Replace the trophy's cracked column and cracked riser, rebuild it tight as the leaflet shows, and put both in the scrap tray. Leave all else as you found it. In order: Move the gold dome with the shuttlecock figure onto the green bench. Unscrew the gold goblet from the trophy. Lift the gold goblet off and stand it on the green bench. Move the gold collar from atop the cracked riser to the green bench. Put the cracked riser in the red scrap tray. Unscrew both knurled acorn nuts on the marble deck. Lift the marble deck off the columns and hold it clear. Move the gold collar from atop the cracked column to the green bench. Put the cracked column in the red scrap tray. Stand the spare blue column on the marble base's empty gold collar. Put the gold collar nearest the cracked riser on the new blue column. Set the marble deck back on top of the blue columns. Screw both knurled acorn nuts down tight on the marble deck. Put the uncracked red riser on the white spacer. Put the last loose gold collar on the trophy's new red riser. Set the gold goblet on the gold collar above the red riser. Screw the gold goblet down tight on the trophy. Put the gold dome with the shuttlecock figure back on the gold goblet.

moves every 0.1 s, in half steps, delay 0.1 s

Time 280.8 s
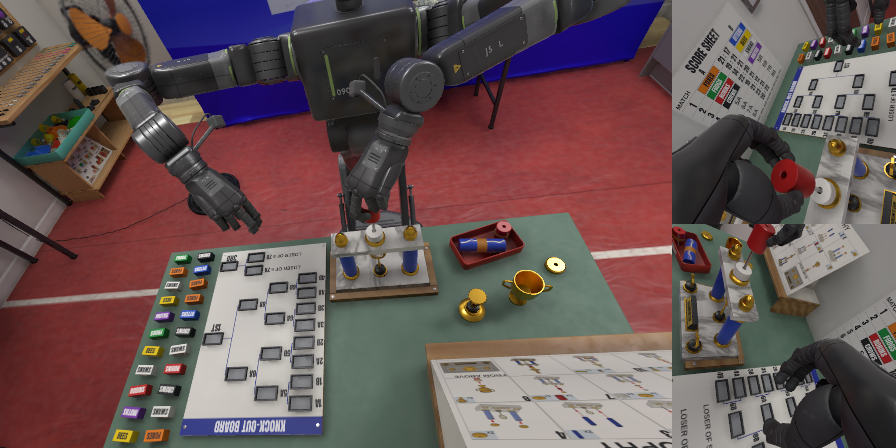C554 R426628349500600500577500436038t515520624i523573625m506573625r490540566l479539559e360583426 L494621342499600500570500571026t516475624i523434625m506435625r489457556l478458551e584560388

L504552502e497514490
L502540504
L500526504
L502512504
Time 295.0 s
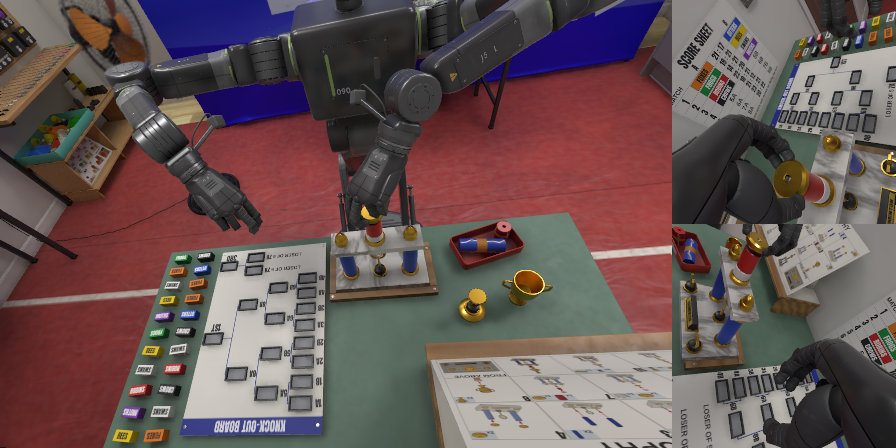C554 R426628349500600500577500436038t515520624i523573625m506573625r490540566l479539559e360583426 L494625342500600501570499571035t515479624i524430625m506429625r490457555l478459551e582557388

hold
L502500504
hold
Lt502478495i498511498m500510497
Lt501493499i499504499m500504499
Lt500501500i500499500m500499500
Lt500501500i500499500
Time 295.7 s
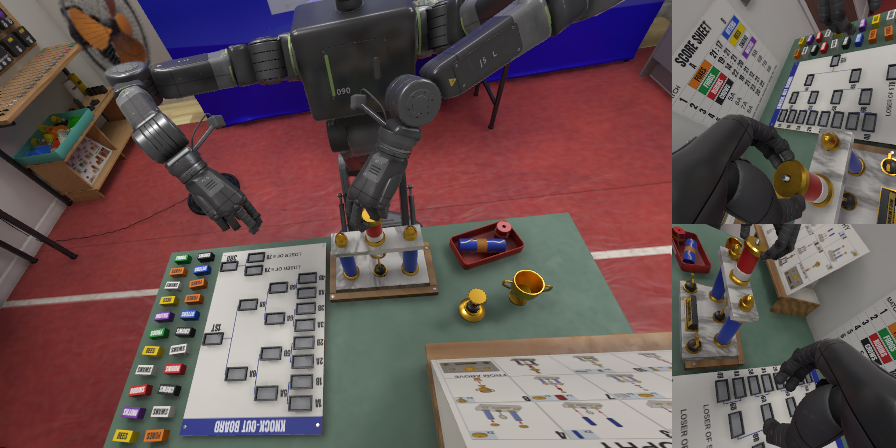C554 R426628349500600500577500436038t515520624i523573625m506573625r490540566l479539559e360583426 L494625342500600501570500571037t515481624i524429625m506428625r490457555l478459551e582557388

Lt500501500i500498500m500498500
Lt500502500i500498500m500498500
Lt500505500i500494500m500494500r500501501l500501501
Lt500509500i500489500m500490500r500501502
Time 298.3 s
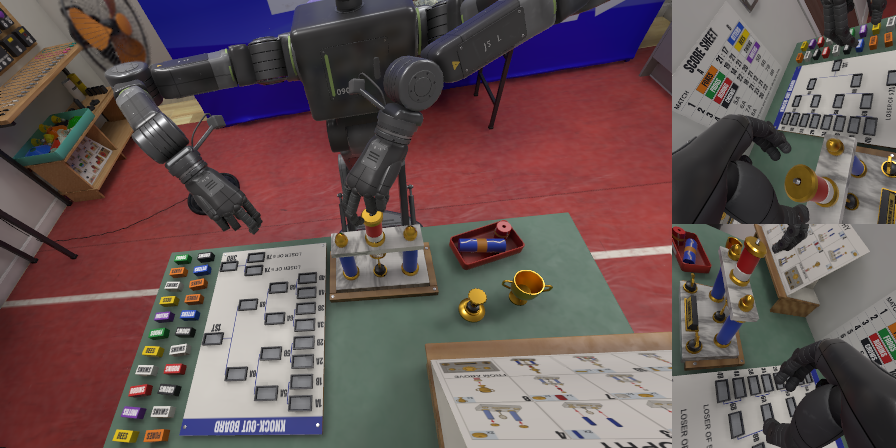C554 R426628349500600500577500436038t515520624i523573625m506573625r490540566l479539559e360583426 L494617342500600501570499571058t515490624i524417625m506417625r490460566l478461560e583554390

hold
hold
Lt500501500i499499500m500501500
Lt500505501i498493501m499512496
Lt500513501i495485501m499530480
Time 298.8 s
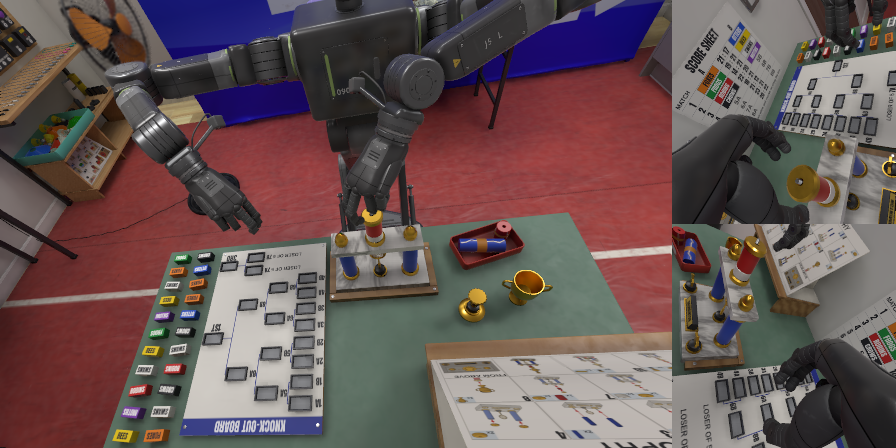C554 R426628349500600500577500436038t515520624i523573625m506573625r490540566l479539559e360583426 L494617342500600501570499571059t515491625i523414626m506420624r490460566l478461560e583554390

Lt500518499i494482499m499535462
Lt500516498i493487497m500524460
Lt500510498i498493498m500509475
Li498497499m501502487
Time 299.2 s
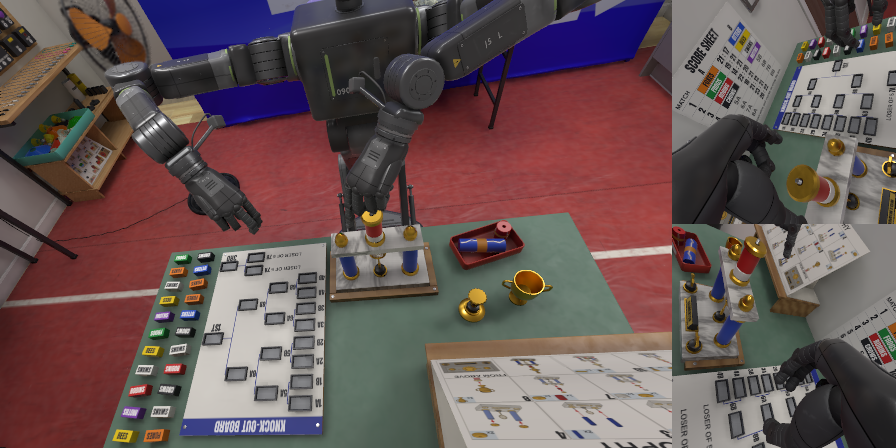C554 R426628349500600500577500436038t515520624i523573625m506573625r490540566l479539559e360583426 L494617342500600501570499571070t515511623i516396624m505456581r490460566l478461560e583554390

Lm501501494
Lm501500496
L512502501t500494501i499504501
L534512494
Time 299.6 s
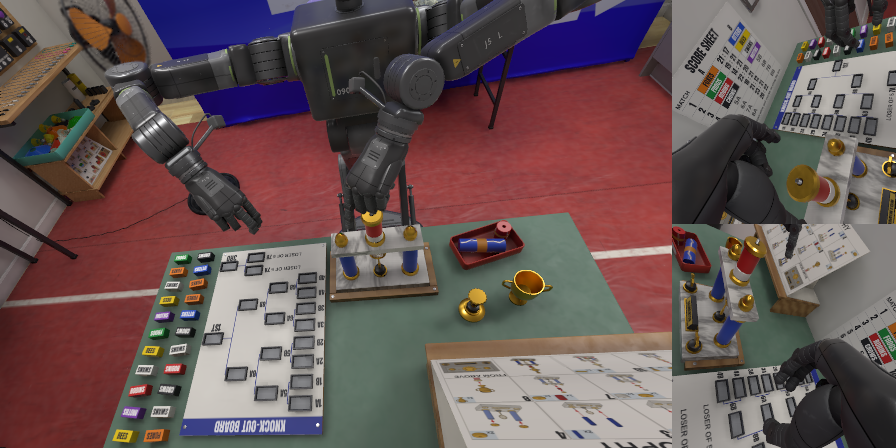C554 R426628349500600500577500436038t515520624i523573625m506573625r490540566l479539559e360583426 L494617342500600501570499571070t515511623i515396624m506456574r490460566l478461560e583554390

L559522487t500495501i500505501
L579530483
L590534480e559534522
L592536480
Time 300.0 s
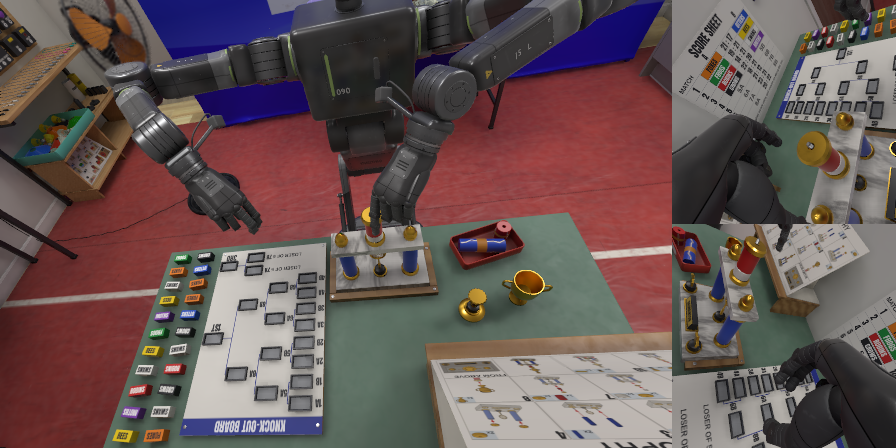C554 R426628349500600500577500436038t515520624i523573625m506573625r490540566l479539559e360583426 L512625338500600501570499571062t515506624i515401625m506456574r490460566l478461560e594561394

L590538480
L590540480
L590544480e545538527
L590548480
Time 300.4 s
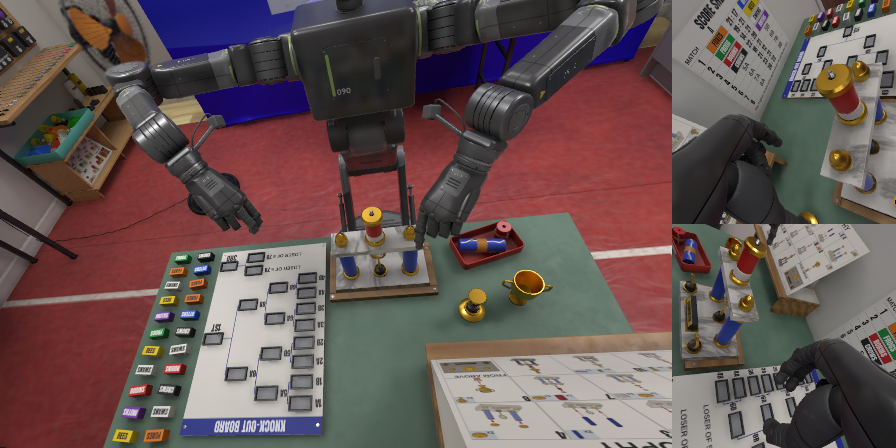C554 R426628349500600500577500436038t515520624i523573625m506573625r490540566l479539559e360584426 L531634333500600501570499571062t515506624i515401625m506456574r490460566l478461560e606570399

L587550482
L583554483
L578558481
L576560481498498498500e522534518
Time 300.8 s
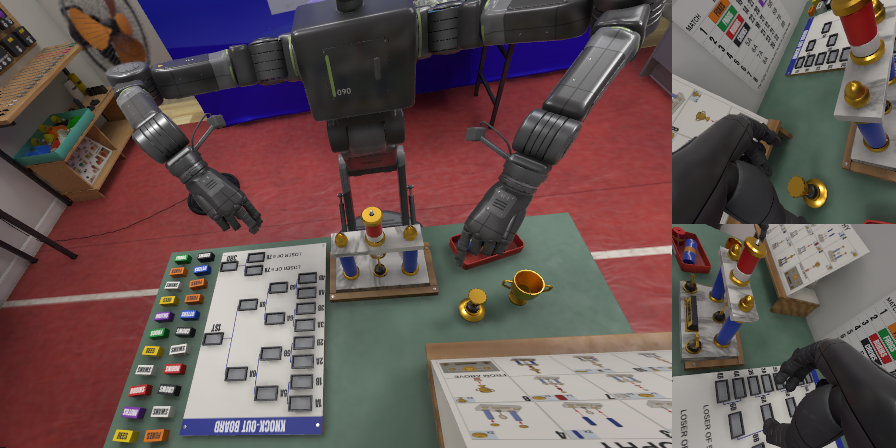C554 R426628349500600500577500436038t515520624i523573625m506573625r490540566l479539559e360584426 L546645329500600501571499571062t515506624i515401625m506456574r490460566l478461560e613580404

L579562483e518534514
L577562483e515536512
L575562484e511538507
L574560482
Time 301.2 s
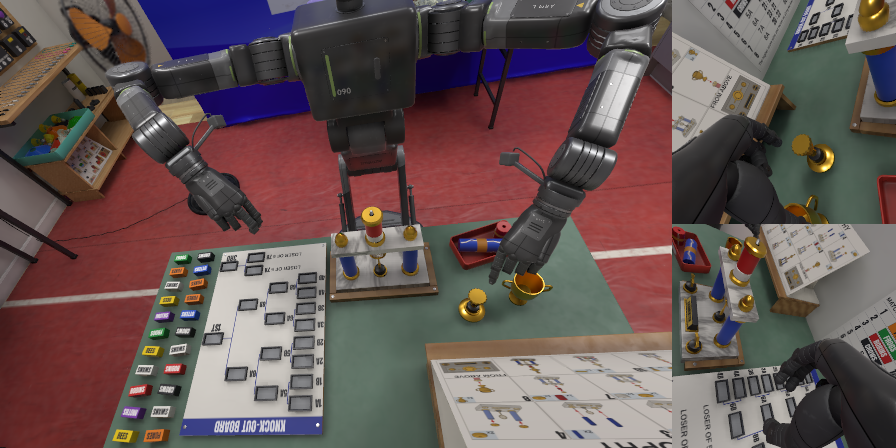C554 R426628349500600500577500436038t515520624i523573625m506573625r490540566l479539559e360583426 L565660325500600501570499571062t515506624i515401625m506456574r490460566l478461560e616587406

L563552485
L547538491
L530520495498500500500
L512506499
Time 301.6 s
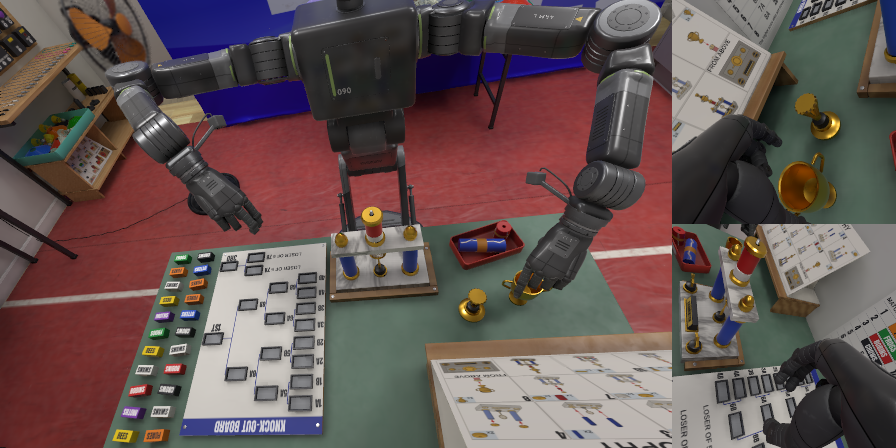C554 R426628349500600500577500436038t515520624i523573625m506573625r490540566l479539559e360583426 L574668322500600500570500571062t515506624i515401625m506456574r490460566l478461560e617594407

hold
hold
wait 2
L498498502
L496498502
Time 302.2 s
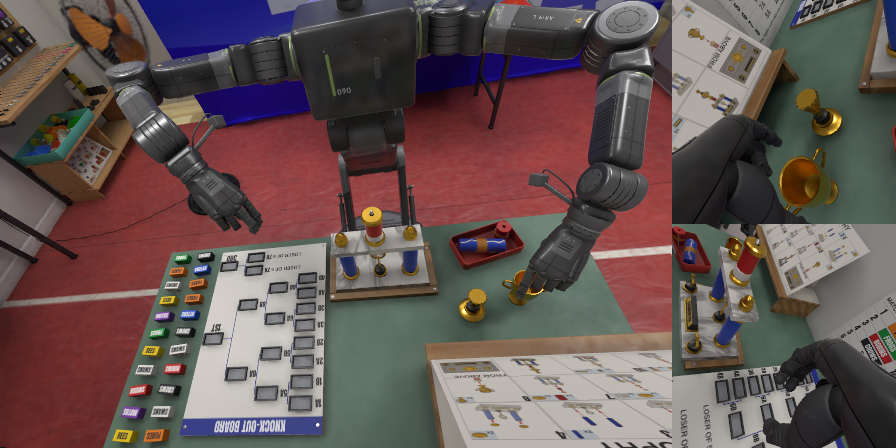C554 R426628349500600500577500436038t515520624i523573625m506573625r490540566l479539559e360583426 L574668322500600500570500571062t515506624i515401625m506456574r490460566l478461560e617594407

hold
hold
hold
L500516502t500495500i500506500
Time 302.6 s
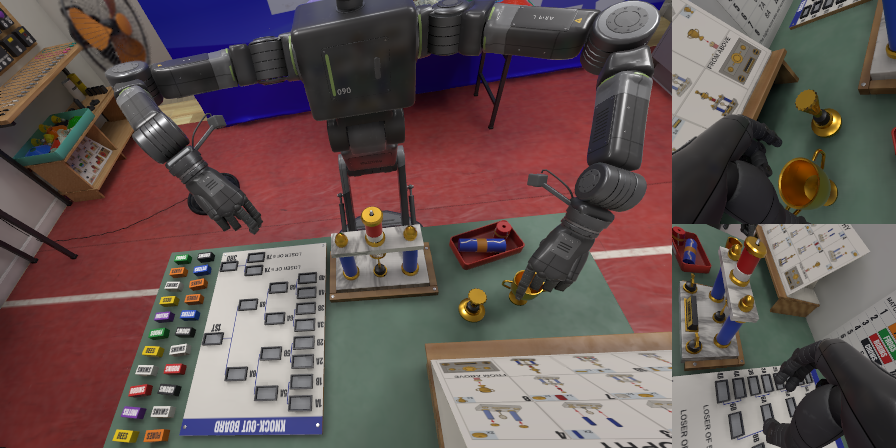C554 R426628349500600500577500436038t515520624i523573625m506573625r490540566l479539559e360583426 L573668322500600500570500571062t515506624i515401625m506456574r490460566l478461560e617594407

L500534502
L500540502t500495500i500505500
L500530500t500495500i500505500
L500514500t500495500i500506500
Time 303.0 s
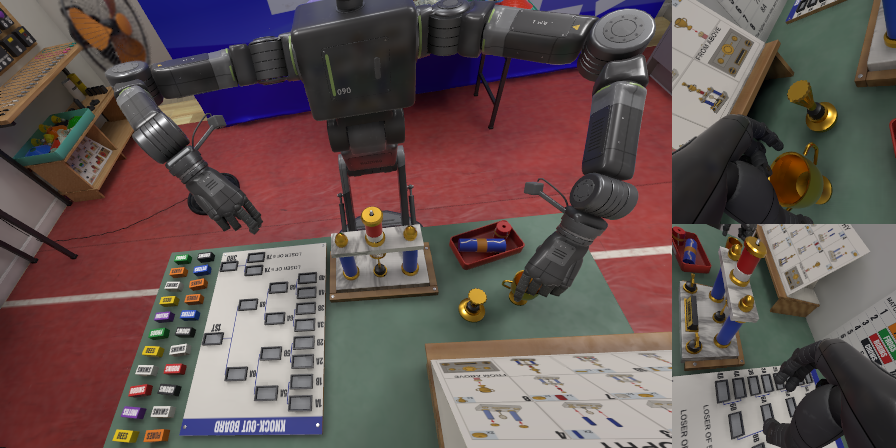C554 R426628349500600500577500436038t515520624i523573625m506573625r490540566l479539559e360583426 L573676322500600500570500571051t515498624i515410625m506456574r490460566l478461560e616597405

L500502502t500495500i500505500
Lt500495500i500505500
Lt500495500i500506500
L500498502t500496500i500505500
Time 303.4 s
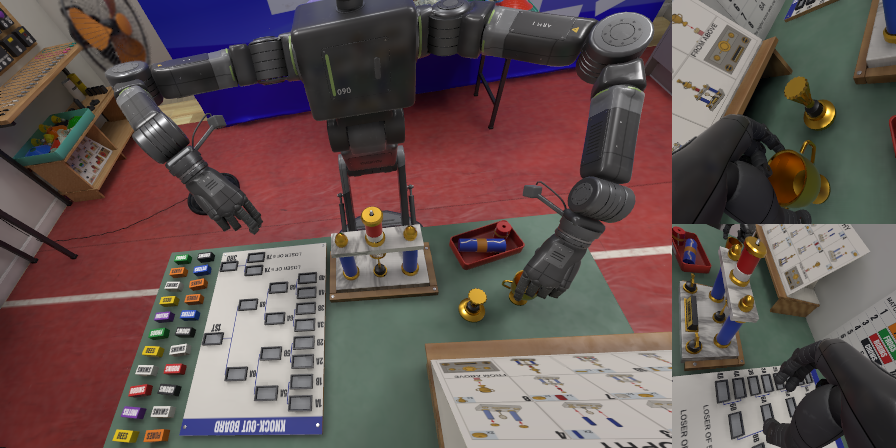C554 R426628349500600500577500436038t515520624i523573625m506573625r490540566l479539559e360583426 L573676322500600500570500571042t515493624i515416625m506456574r490460566l478461560e616598405

Lt500496500i500505500
Lt500496500i500505500
L500500502t500496500i499500500
Lt500499500i500501500
Lt501492499i501510499m500500499r500500499l501500499
Lt501484499i502519498m500500497r500500497l501500497
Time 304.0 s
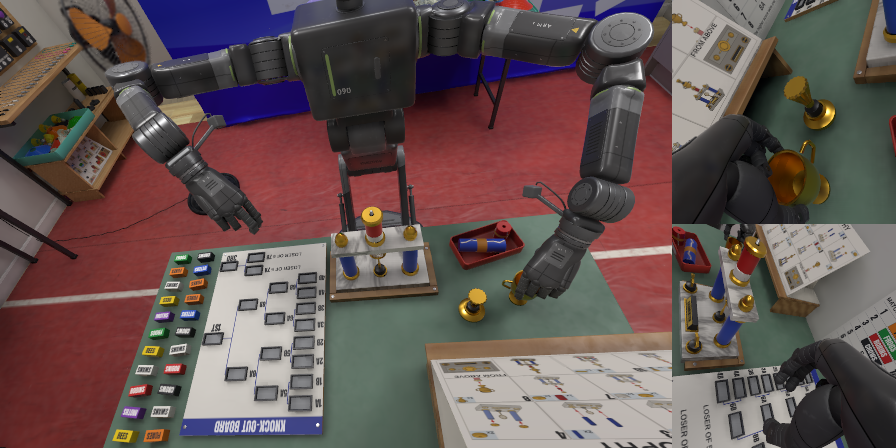C554 R426628349500600500577500436038t515520624i523573625m506573625r490540566l479539559e360583426 L573676322500600500570500571036t515489624i515419625m506456574r490460566l479461560e616598405

Lt501479497i502523496
Lm500500497r500500497l501500497
Lt501477497i502523496m500500497r500500497
Lm500500497l500500498
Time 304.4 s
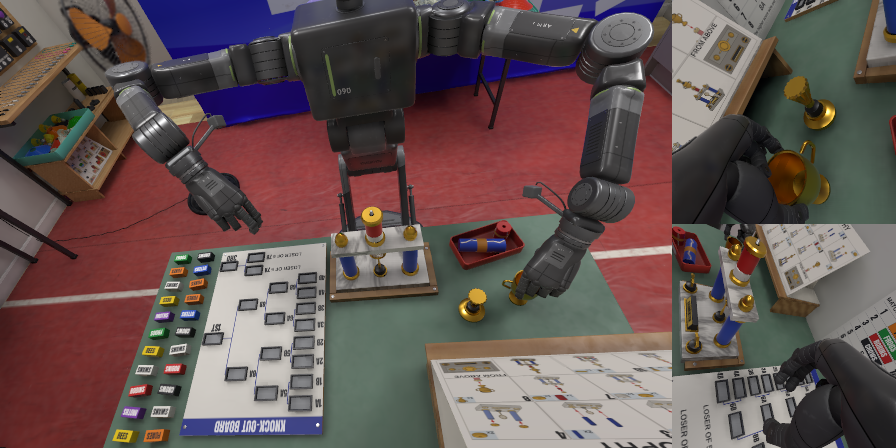C554 R426628349500600500577500436038t515520624i523573625m506573625r490540566l479539559e360583426 L573676322500600500570500571035t515488624i515421625m506456570r491460562l479461556e616598405

Lm500500497r500500497l500500498
hold
Lm500500497r500499497l500499498
hold
Lm500500497r499499498l500499498
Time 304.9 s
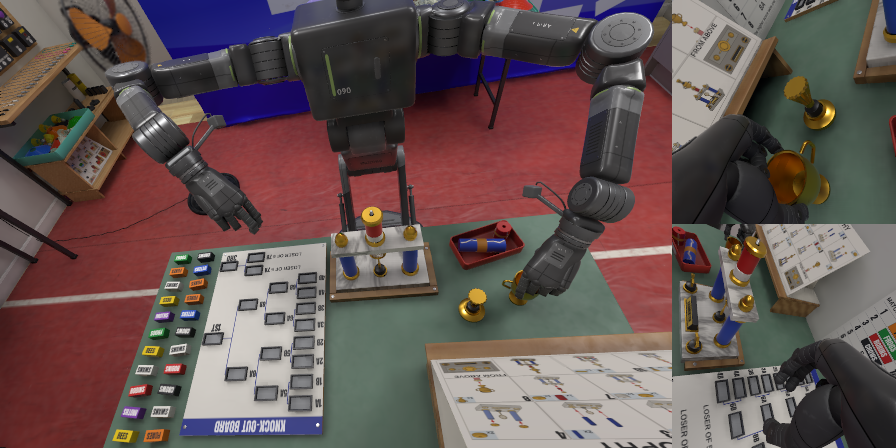C554 R426628349500600500577500436038t515520624i523573625m506573625r490540566l479539559e360583426 L573676322500600500570500571035t515488624i515421625m506456566r491459558l479460553e616598405

L500486504
L500462504e504478504
L492432503500494500500t501477496m500499499r500498499l500499499e505460511
L479412506500486500500e508450515
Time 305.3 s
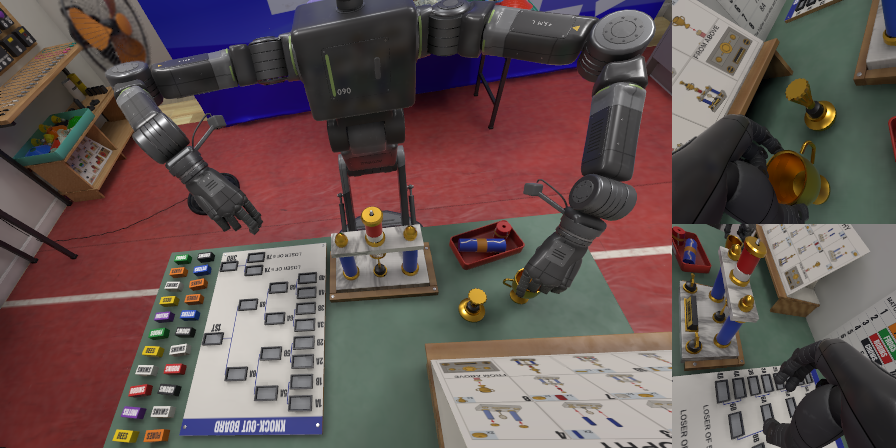C554 R426628349500600500577500436038t515520624i523573625m506573625r490540566l479539559e360584426 L573671322500600500570500572035t515488625i515421625m506456564r490459557l478459552e617594406

L467404510500476500500e506444515
L457400513500470500500e499434512
L451398515500466500500e497442510
L449398514500466500500e497458508
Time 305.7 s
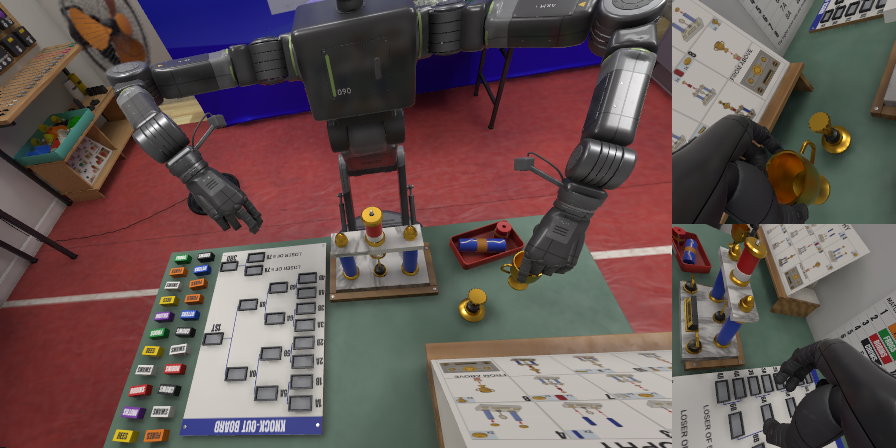C554 R426628349500600500577500436038t515520624i523573625m506573625r490540566l479539559e360584426 L565649325500600500553500585035t515488624i515421625m506455563r490457556l478458551e617581410

L449400514502464502500e490458501
L449402514502464502500
L443406516500464500500
L436410519500464500500
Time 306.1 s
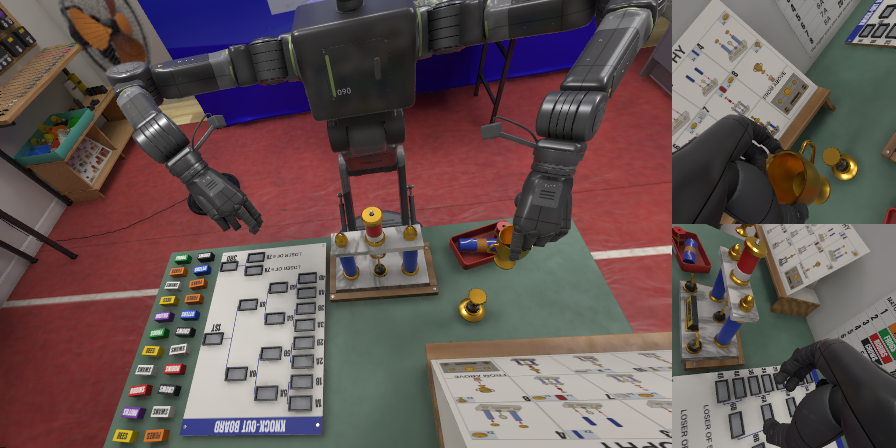C554 R426628349500600500577500436038t515520624i523573625m506573625r490540566l479539559e360584426 L554628327500600500529500596035t515488624i515421625m506455563r490457556l478458551e614571409

L424418521500464500500e451434473
L416428523502464500500e438428469
L410440524502464500500e426432464
L404448527500464500500e415436463
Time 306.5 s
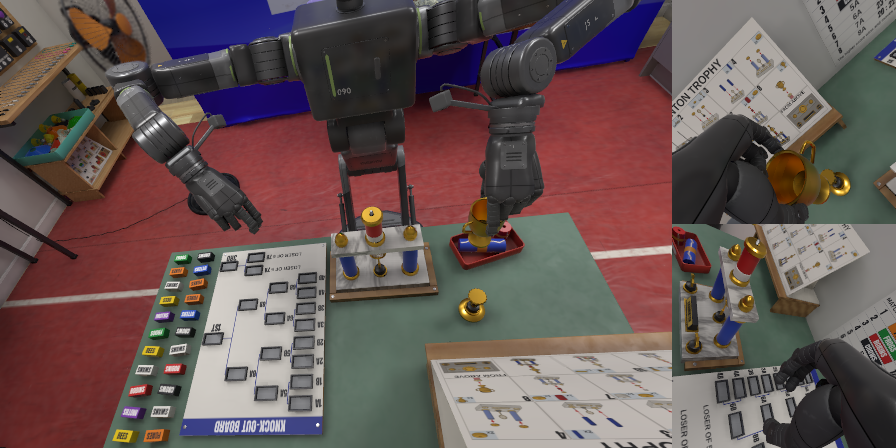C554 R426628349500600500577500436038t515520624i523573625m506573625r490540566l479539559e360583426 L539615331500600500506500600035t515488624i515421625m506455563r490457556l478458551e602557403

L402454527500464500500e406438466
L404454527500464500500e398440471
L402454527500464502500e393446476
L404454527500466502500e389454482
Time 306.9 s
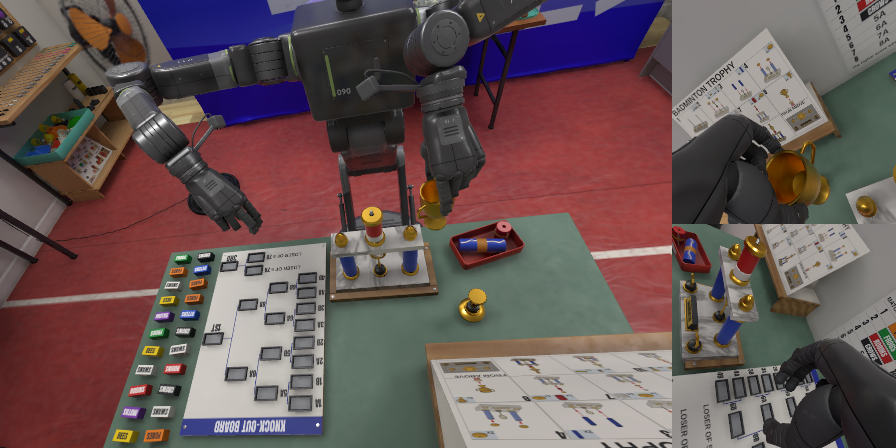C554 R426628349500600500577500436038t515520624i523573625m506573625r490540566l479539559e360583426 L518605336501600500479500598035t515488624i515421625m506455563r490457556l478458551e580545396

L404460527500466500500e384460487
L408466526500464500500e382470491
L430486522500470500500e407484494
L461516514
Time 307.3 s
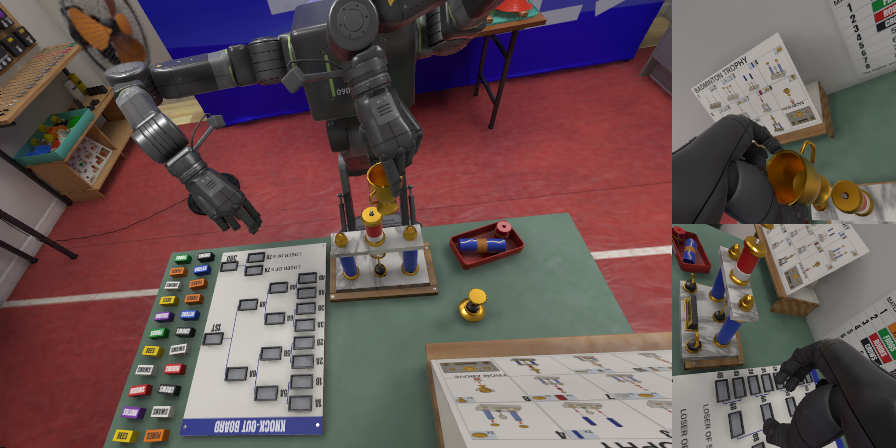C554 R426628349500600500577500436038t515520624i523573625m506573625r490540566l479539559e361583426 L497598341500600500455500589035t515488624i515421625m506455563r490457556l478458551e557538394

L489526505
L502516502
hold
hold
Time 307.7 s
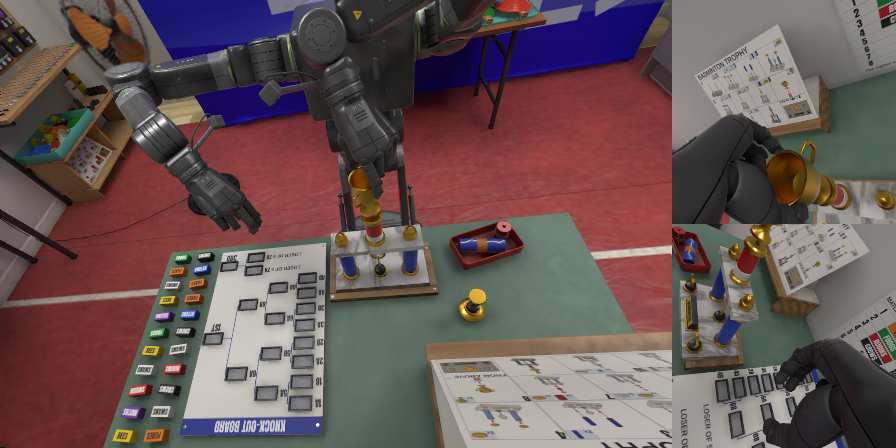C554 R426628349500600500577500436038t515520624i523573625m506573625r490540566l479539559e361583425 L494602342500600500452500588035t515488624i515421625m506455563r490457556l478458551e555539393

hold
hold
L502498502
L504498500498502502500
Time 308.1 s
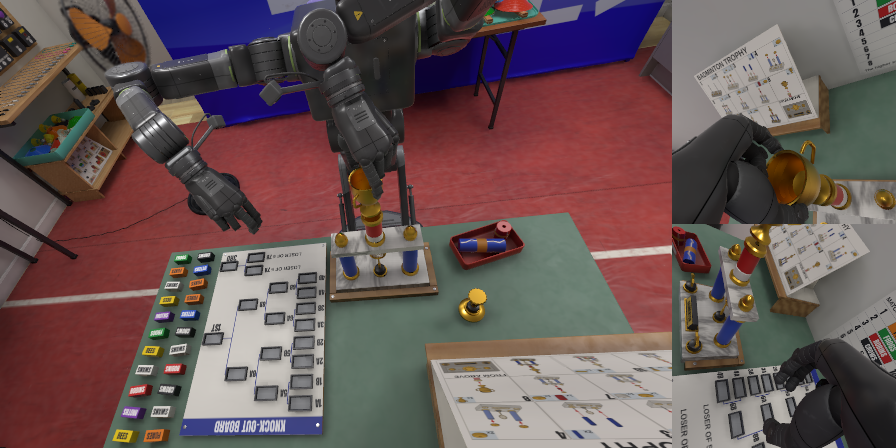C554 R426628349500600500577499436038t515520624i523573625m506573625r490540566l479539559e360583426 L493602342500600500452500588035t515488624i515421625m506455563r490457556l478458551e555540393

L504500500
L504502502
L502504504
L502504504
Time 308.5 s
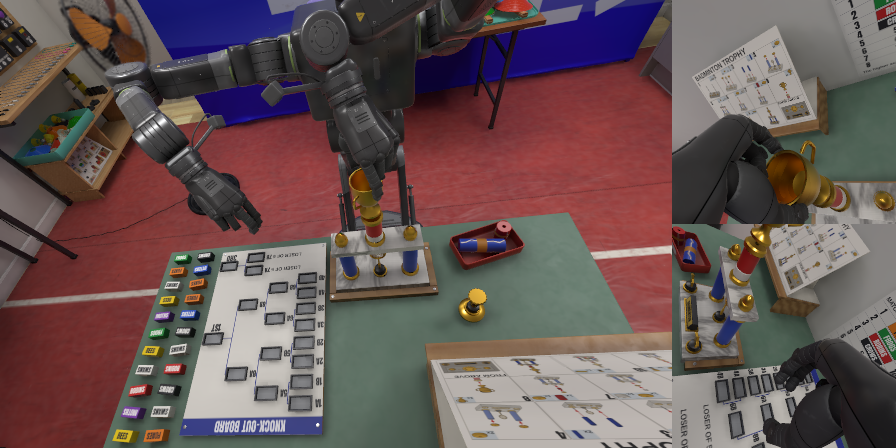C554 R426628349500600500577500436038t515520624i523573625m506573625r490540566l479539559e361583426 L494603342499600499453500588035t515488624i515421625m506455563r490457556l478458551e556540393

L502504502
L502504502
L502504502
L502502504
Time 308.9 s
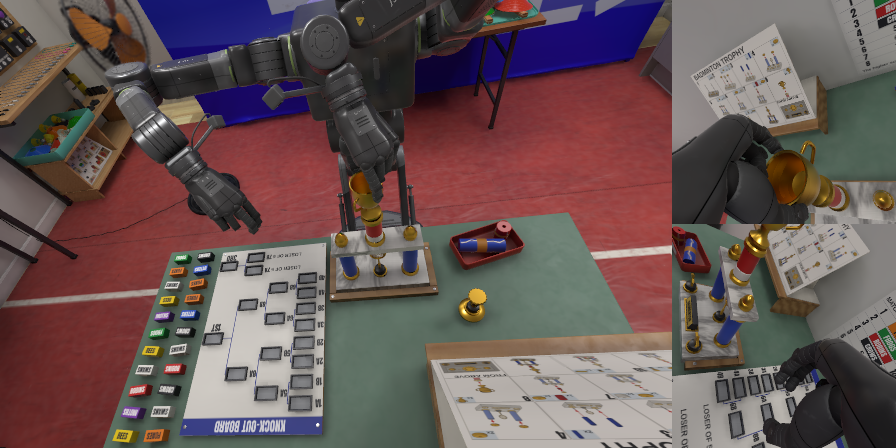C554 R426628349500600500577500436038t515520624i523573625m506573625r490540566l479539559e361583426 L494604342500600499453500588035t514488624i515421625m506455563r490457556l478458551e556540392

L502500504
hold
hold
L502500502500510500500
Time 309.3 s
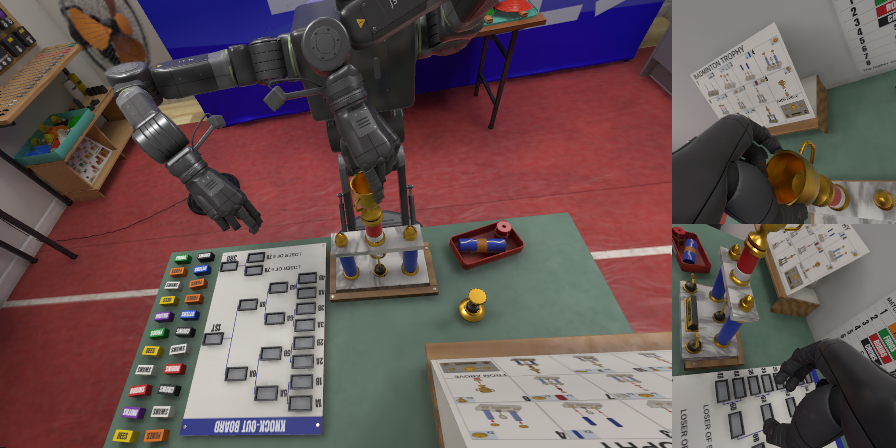C554 R426628349500600500577500436038t515520624i523573625m506573625r490540566l479539559e361583426 L494604342500600499453500588035t514488624i514421625m506455563r490457556l478458551e556540392

L502500502500520500500
L502498502500532500500
L500498502500542500500
L500498502500550500500e544510501
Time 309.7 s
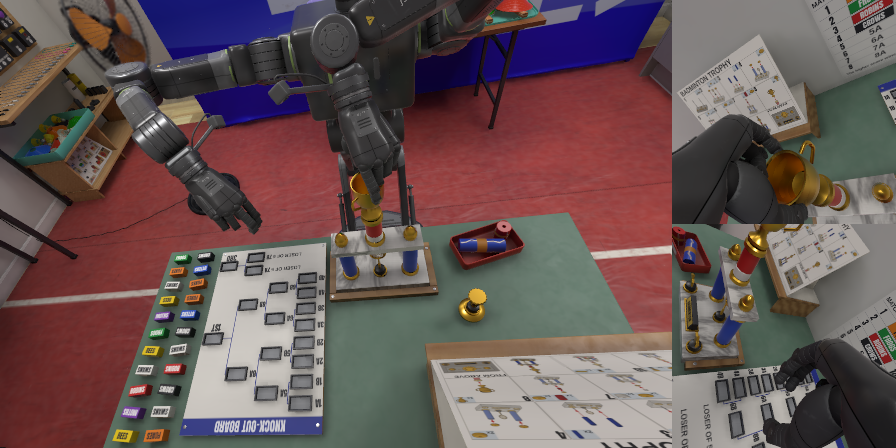C554 R426628349500600500577500436038t515520624i523573625m506573625r490540566l479539559e361583426 L494604342500600500477500597035t514488624i514421625m506455563r490457556l478458551e562542392

L502498502500554500500
L502498502500556500500
L500498502500556502500
L500498504500550502500e546526497
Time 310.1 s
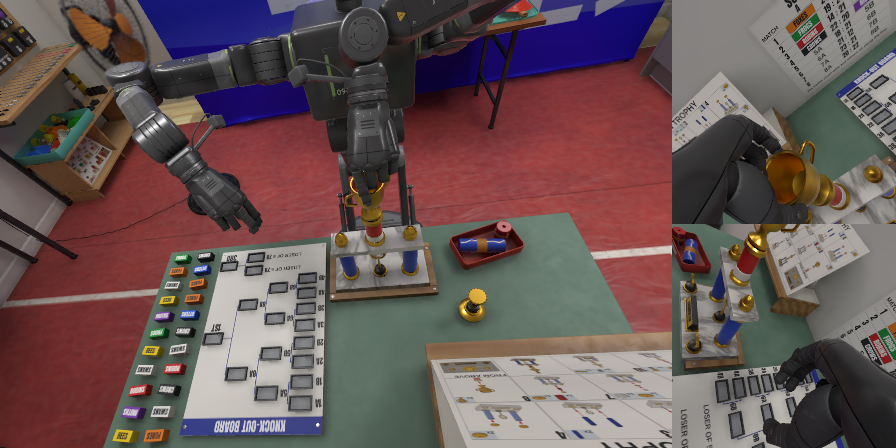C554 R426628349500600500577500436038t515520624i523573625m506573625r490540566l479539559e360583426 L494604342500600500518500598035t514488624i514421625m506455563r490457556l478458551e573547391

L502498504500544502500
L502498502500528500500
hold
Lt500478496
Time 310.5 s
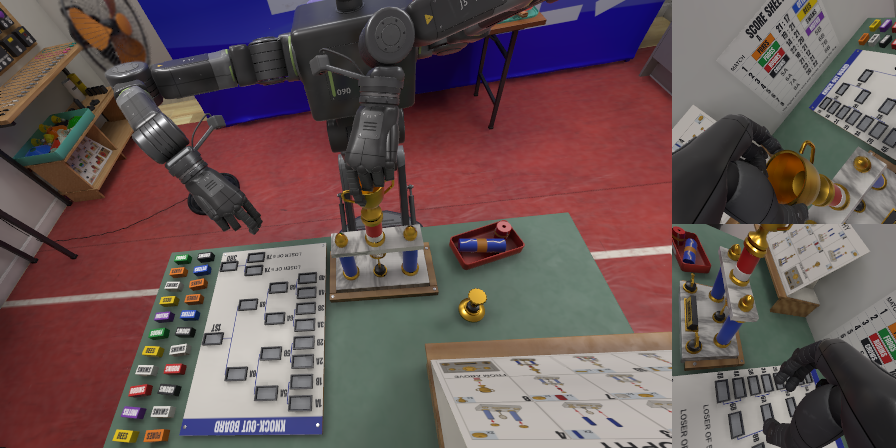C554 R426628349500600500577500436038t515520624i523573625m506573625r490540566l479539559e360583426 L494604342500600500534500594035t515488624i514421625m506455563r490457556l478458551e578550391

hold
L502500504t500483498i503518497
Lt501494500i501506500
Lt501500500i500499500
Lt501501500
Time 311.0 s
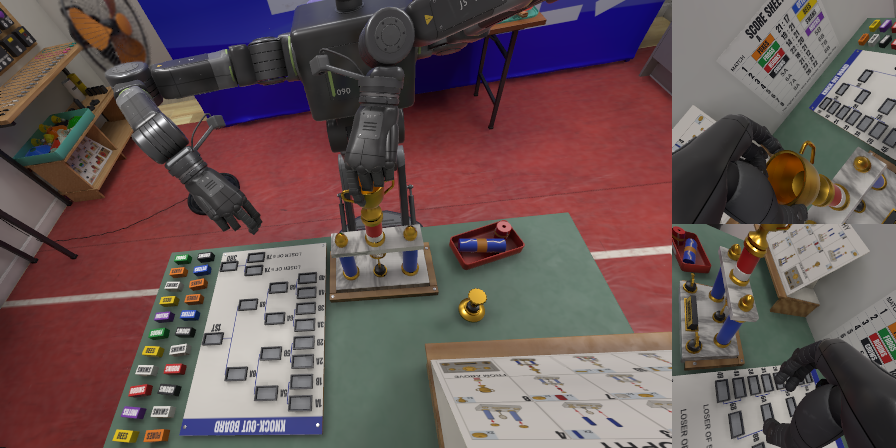C554 R426628349500600500577500436038t515520624i523573625m506573625r490540566l479539559e360583426 L494604342500600500533500594037t514489624i515420626m506455563r490457556l478458551e578550391

Lt501502500i500498500
Lt501502500i500498500
L502498502t500505500i500494500m500500502r500501501l500501501
Lt500509500i500490500m500501505r500503503l500500503
Lt500513500i500486500m500502507r500502506l500501503
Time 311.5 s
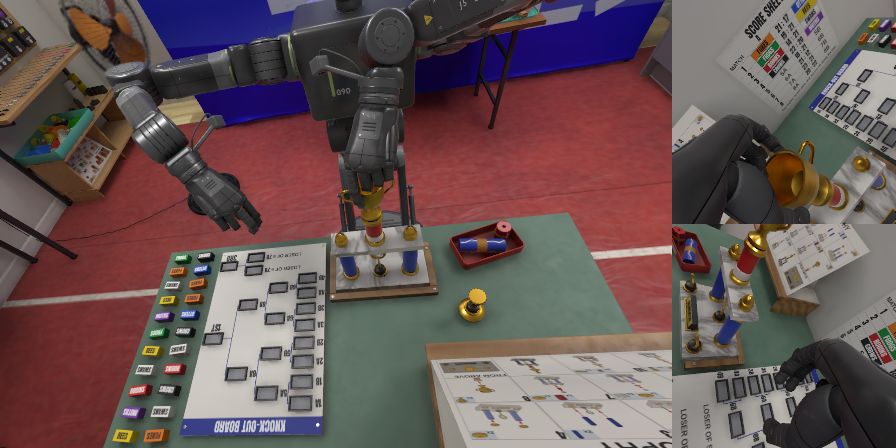C554 R426628349500600500577500436038t515520624i523573625m506573625r490540566l479539559e360583426 L494605342500600500534500594046t515495624i514412626m506455565r490459557l478459552e578550391

Lt500515499i500485499m500501507r500501504l501502506
Lt501513499i501487498m500500506r500500503
Lr500500502l500500503
Lt500503499r500500502l500500502
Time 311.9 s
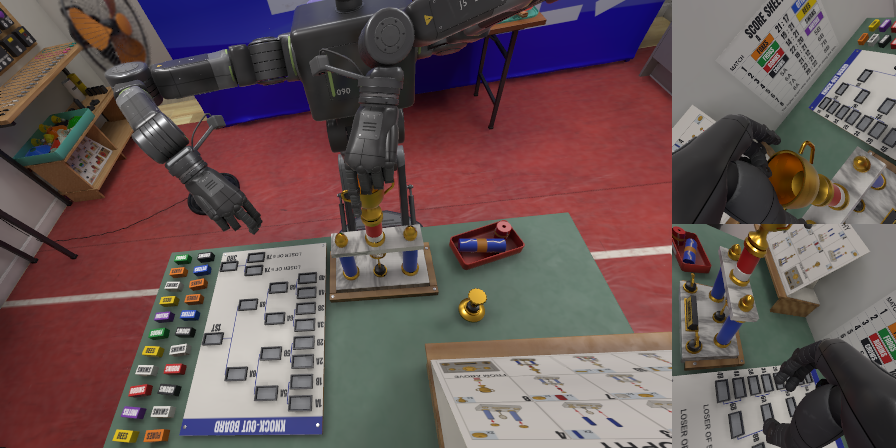C554 R426628349500600500577500436038t515520624i523573625m506573625r490540566l479539559e360583426 L494605342500600500534500594072t516512623i515395624m506456574r490460563l478460558e578550391

Lr500500502
Lr500500502
Lr500500502
Lr500500502
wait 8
L504492502506500497500
